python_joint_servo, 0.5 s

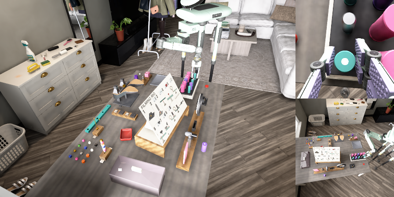R joints -13 103 -90 132 -108 86 101, 371 430 82, 32 33 -89, 72 -69 0, 32. Torso joints 611. Base. Camera 1404 1653 1063, -31 -72 -62, -90 44 -6
arm.servo_j([-0.221, 1.804, -1.578, 2.308, -1.877, 1.493, 1.766])
arm.gripper.move(0.032)
torso.move(0.611)
base.move(0.000, 0.000, 0.000)

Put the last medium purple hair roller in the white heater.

arm.servo_j([-0.198, 1.866, -1.437, 2.278, -1.737, 1.539, 1.705])
